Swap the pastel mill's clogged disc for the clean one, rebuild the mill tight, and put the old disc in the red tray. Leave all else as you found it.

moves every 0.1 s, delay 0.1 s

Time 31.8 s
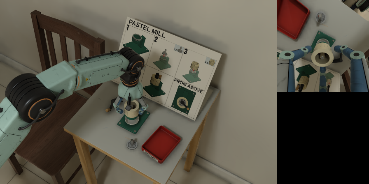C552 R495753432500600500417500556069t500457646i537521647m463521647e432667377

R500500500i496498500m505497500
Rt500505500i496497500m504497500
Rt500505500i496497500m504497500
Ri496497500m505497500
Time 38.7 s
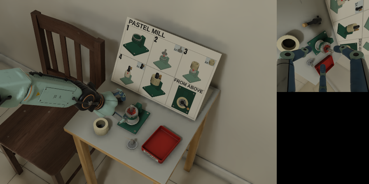C552 R485748426544581539590458486067t500458646i536520646m464521646e410640357

R516495501527527506500
R517497502528526507500
R515499502525522507500
R511500501519516506500
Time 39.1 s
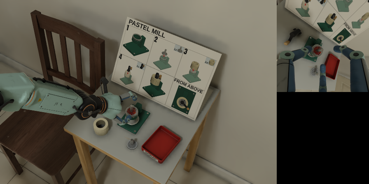C552 R492745427555568549576482438067t500458646i536520646m464521646e412640358

R505500500511508504500
R502500500505503501500
hold
hold
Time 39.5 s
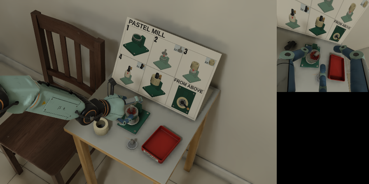C552 R495745427559561552566500425067t500458646i536520646m464521646e414642358

hold
Rt500500501i493496502m507496502
Ri494497502m506497502
Ri494497502m506497502
Ri494497502m506497502
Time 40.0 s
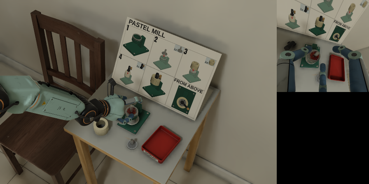C552 R495745427559561552566500425062t500458647i532518648m468519648e414642358

Ri494497502m506496502
Ri494497502m506496502
Ri492496501m508495501
Ri491495499m509495499
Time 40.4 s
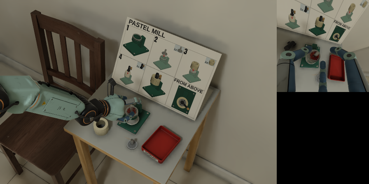C552 R495745427559561552566500425052t500458647i526515650m474515650e414642358

Ri490494498m511494498
Ri489494497m511494497
Ri490494497m510494497
Ri491495498m508495498
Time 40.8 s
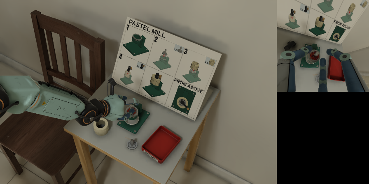C552 R495745427559561552566500425036t500458647i516509649m485509649e414642358

R500501500t500506499i493495498m508496498
R501507501t500506500i494496499m506497499
R503513503i495497499m505497499
R503515503t500505500
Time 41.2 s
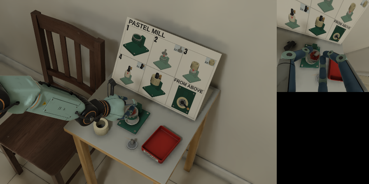C552 R496746427559561552566500425020t500462647i507504647m493504647e414642359

R502515503t500505500m503499499
R500511503t500506500
R498507502t500505500
R498503501t500506500
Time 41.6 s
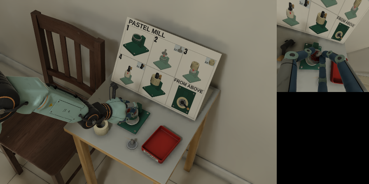C552 R497752429559561552566500425014t500468647i507503648m494502648e418646362

Rt500506500
R500501500t500506500i497500499
Rt500506500
Rt500506500
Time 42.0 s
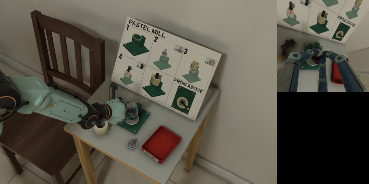C552 R496753429559561552566500425010t500476647i507503648m494503648e418646363

Rt500501499i496499498
Rt500504498i492496496m508496496
Rt500505497i490495494m510495494
hold
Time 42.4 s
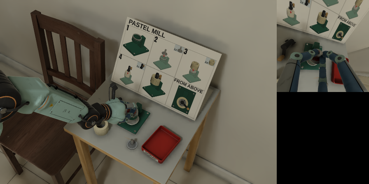C552 R496753429559561552566500425008t500478647i506503648m494502648e418646363

hold
R500491500
R503483499
R513479491500503500500
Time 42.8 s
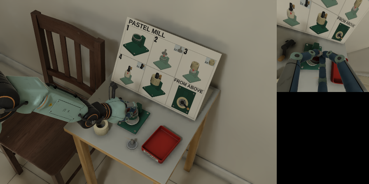C552 R496751429559561552566500425007t500478646i506502647m494502647e418645362

R524481482500506499500
R532493476500507500500
R537505473499508501500
R538514472499509502500
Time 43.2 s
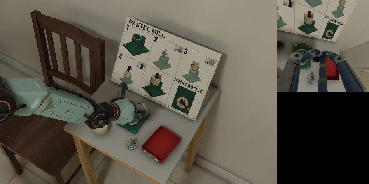C552 R507746421563561547560500420007t500478646i506502647m494502647e417644358

R536520473499508502500
R533525476498507502500
R530529478498507503500
R521525484498505503500
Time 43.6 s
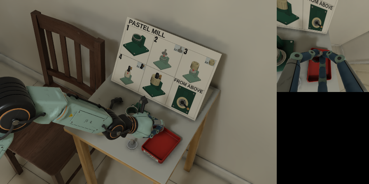C552 R523756410566565538550500413007t500478646i506502647m494502647e427650359

R512518490
R505509495499501500500
R502502498500501500500
R500500500
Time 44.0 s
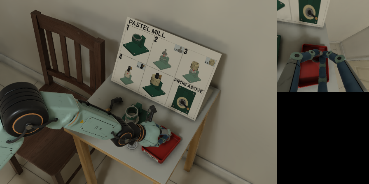C552 R528762406566567534547500412007t500478646i506502647m494502647e434656360

hold
R500502500
R500513500
R500524500
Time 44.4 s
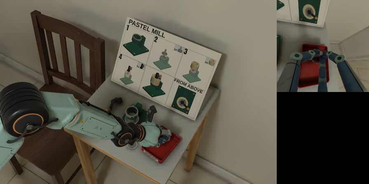C552 R528763406566567534547500412007t500478646i506502647m494502647e434656360

R500521501
R499511500
R499504500
hold
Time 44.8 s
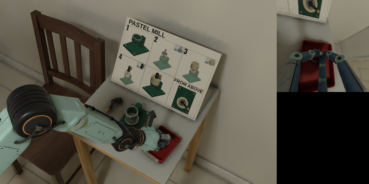C552 R528771406566567534547500411007t500478646i506502647m494502647e437661362

hold
hold
Rt500498499i501502500m499502500
hold
Rt500498499i501502500m499502500
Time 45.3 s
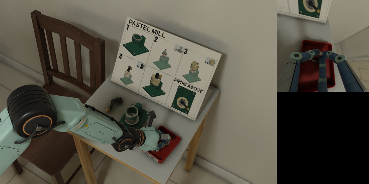C552 R528771406566567534547500412009t500477646i507503647m493503647e437661362

Rt500497500
Rt500496500
Rt500495501
Rt500495501i499500499
Rt500495501
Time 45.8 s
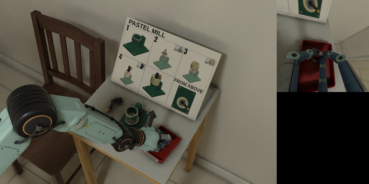C552 R528771406566567534547500412014t500473646i508504647m492504647e437661362

Rt500495500
Rt500495500
Rt500495500m501500499
Rt500495500
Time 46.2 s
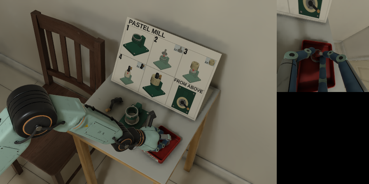C552 R528771406566567534547500412018t500467646i507504647m492504647e437661362

R500499499t500493500
R500491498
R498482497
R485482496501499499500
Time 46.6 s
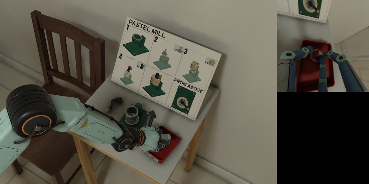C552 R528769405566567534547500412022t500460646i507504647m493504647e437660361

R471488495501497499500
R461494495501496498500
R457499495502496498500
R454501494502496498500
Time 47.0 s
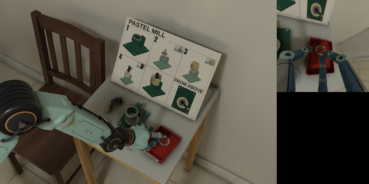C552 R517764403566565538550500413023t500458646i507504647m493504647e430652359

R455501494501496498500
R465501496501497498500
R478501498500498499500
R489501499500499500500
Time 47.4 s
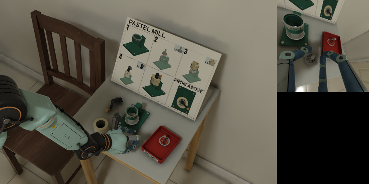C552 R498764401566562543554500416023t500458646i507504647m493504647e423647358

hold
hold
hold
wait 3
R502507501t500504500i496498500m504498500
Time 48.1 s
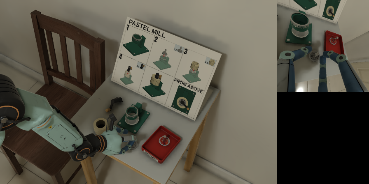C552 R496764401566562543555500416023t500458646i507504647m493504647e422646358

R503515502
R503517503t500504501
R502516503t500504500
R500512503t500505500
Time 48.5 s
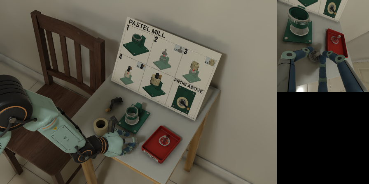C552 R497769401566562543555500416019t500462646i506503648m493503648e426650360

R499508502t500506500
R499504501t500505500
Rt500505500
R500500500t500505500
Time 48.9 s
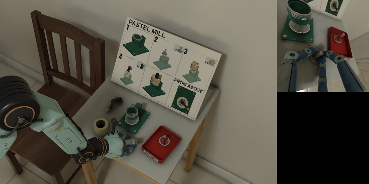C552 R496773402566562543555500416015t500468647i506503648m493503648e428653362

Rt500505500
Rt500505500
Rt500505500
Rt500505500
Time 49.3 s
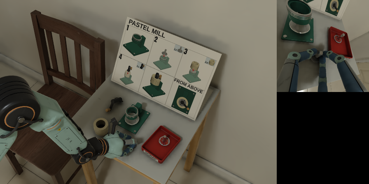C552 R496773402566562543555500416011t500474647i506503648m493503648e428653362

Rt500505500
Rt500502499i495498497m506498497
Rt500504498i491495495m510495495
Rt500505497i490495494m511495494
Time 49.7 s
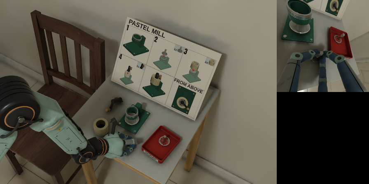C552 R496773402566562543555500416008t500478647i506503648m493503648e428653362

Ri489495494m511495494
R500498500
R500490500
R500480501
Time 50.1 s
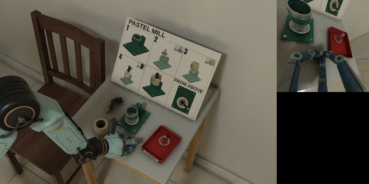C552 R496773402566562543555500416007t500478646i506502647m494502648e428653362

R500471504501499498500
R500464509502498496500
R500461516504497495500
R499463522504496494500
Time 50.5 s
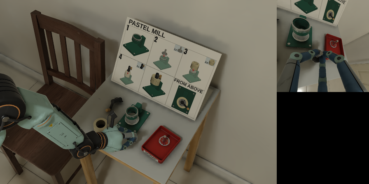C552 R496761404567559545556500417007t500478646i506502647m494502648e421646358

R500467529504495494500
R500473535504495495500
R500487538503495497500
R500500537502495498500
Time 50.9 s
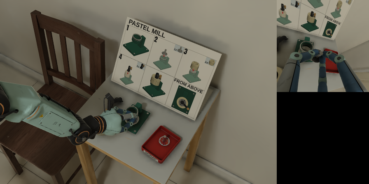C552 R496746417568551553561500421007t500478646i506502647m494502648e415642357

R500508527500496500500
R500512515499497501500
R500508506
hold
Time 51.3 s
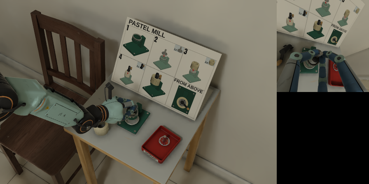C552 R496748429565550557566499425007t500478646i506502647m494502648e417645362

hold
hold
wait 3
R500506500498500501500
R500510500497500502500
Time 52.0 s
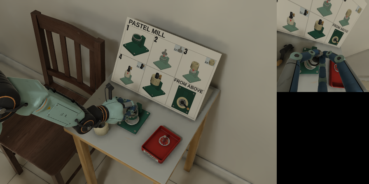C552 R496749429565550557566500425007t500478646i506502647m494502648e418646362

R500508500
R499505499
R498503498
R498502498
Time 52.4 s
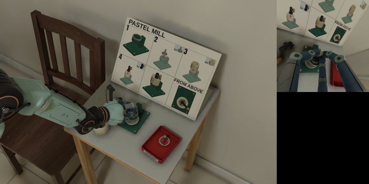C552 R496752429564553556566499425007t500478646i506502647m494502648e419647364

R499502498
R499502499499500501500
R500501500497500503500
R501501501495500505500
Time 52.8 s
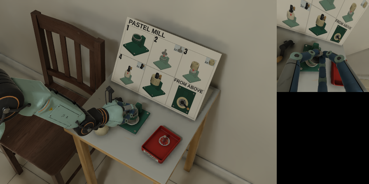C552 R496754428564553555566499425007t500478646i506502647m494502648e419647364

R502501502494500507500
R502501502494500507500
R501501500496500504500
hold
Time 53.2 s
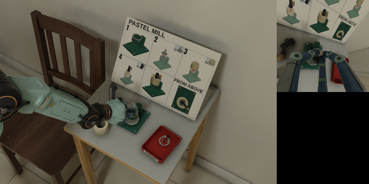C552 R496754429559563551566499425007t500478646i506502647m494502648e418646363

hold
hold
Rt500503499i495498497m505498497
Rt500501500i499500500m500500501
Rt500498500i502501500m498501500
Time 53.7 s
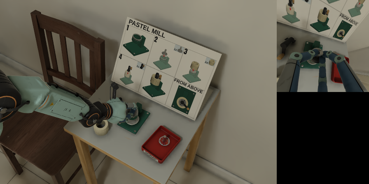C552 R496754429558564550566498425007t500478646i506502648m494502648e418646363

Rt500496500i503502500m496502500
Rt500489500i513508499m487508499
Rt500478500i522514499m477514499
Rt500481500i524515499m476515499
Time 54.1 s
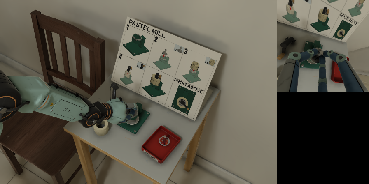C552 R496754429558565550566498425016t500473646i510504648m490504648e418646363

Rt500491500
Rt500502500m486508500
Rt500506500i503502500
R501495500m498501500
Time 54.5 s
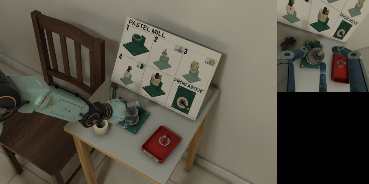C552 R496754429558565550566498425062t500457647i533519647m468518647e418646363

R501486498t500502500
R501480496
R499479496
R499484497
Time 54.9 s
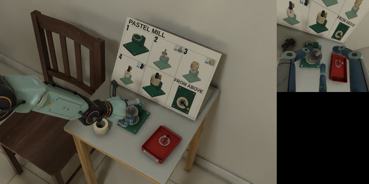C552 R496749428558564550566498425062t500462647i533519647m466520647e416644360

hold
hold
hold
hold
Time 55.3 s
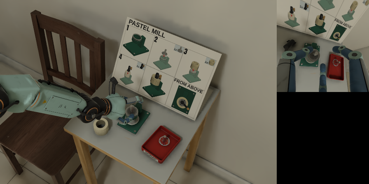C552 R496745427558564550566498425062t500461647i533519647m466520647e414642358

hold
R496501500493494498500t500488500i510506500m490506500
R492503499484486495500t500482500i515509500m485509500
R488504499478480493500
R485505498475476493500
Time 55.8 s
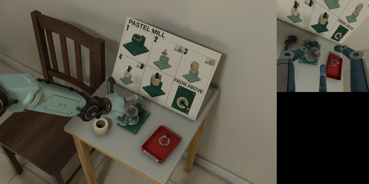C552 R494746427555568548573488433079t500452647i540523647m459524647e413641358

R485505498474474493500
R486505499475473494500i502501500
R485506499476471495500
R484506499476469496500
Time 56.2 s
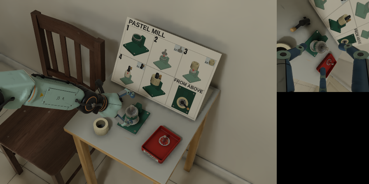C552 R488748426546579540589461475096t500444647i548528647m451528647e411640358

R484506499477468497500
R485506499478468497500
R485506499480467499500
R486506499480466500500
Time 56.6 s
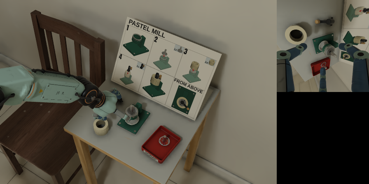C552 R481751425534589530584457533097t500444647i549528647m451528647e411641359

R486506498481466501500
R486506498483465502500
R486506499485465504500
R485507499485464505500
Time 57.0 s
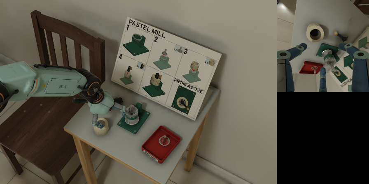C552 R474754424520596518553474581097t500444647i549528647m451528647e412643362

R486506499486464506500
R486506499488465507500
R489505499492472507500
R493504499494481505500
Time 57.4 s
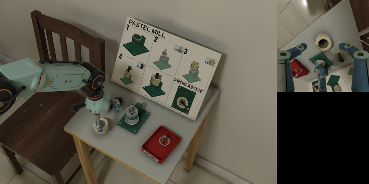C552 R467757423505600505504495600097t500444647i549528647m451528647e415646367

R496502500497490503500
hold
hold
hold
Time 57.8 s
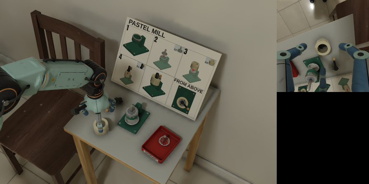C552 R464758423500600500485500599097t500444647i549528647m451528647e416648368

hold
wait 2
R500509500t500505500i496498500m504497500
R500518499
R500522499m504497500
